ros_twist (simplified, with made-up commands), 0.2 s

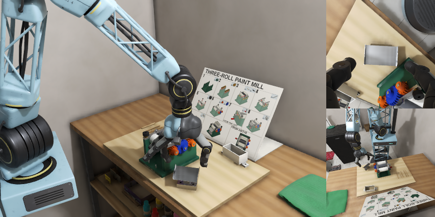R 517 -189 140, 8 7 -99, -73 68 0, 96, tips 0 -60 176, 30 124 157, 0 58 178, -30 125 157. Base. Camera 84 -971 720, 39 83 -41, 89 -45 -6

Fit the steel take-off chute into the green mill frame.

twist: {linear: {x: 0.001, y: 0.000, z: -0.059}, angular: {x: 0.00, y: 0.00, z: 0.00}}
gripper: {position: 0.096}
thumb: {thumb_x: 0.000, thumb_y: 0.000, thumb_z: 0.000}
index: {index_x: 0.000, index_y: 0.000, index_z: 0.000}
middle: {middle_x: 0.000, middle_y: 0.000, middle_z: 0.000}
ring: {ring_x: 0.000, ring_y: 0.000, ring_z: 0.000}
cmd_vel: {linear: {x: 0.000, y: 0.000}, angular: {z: 0.00}}
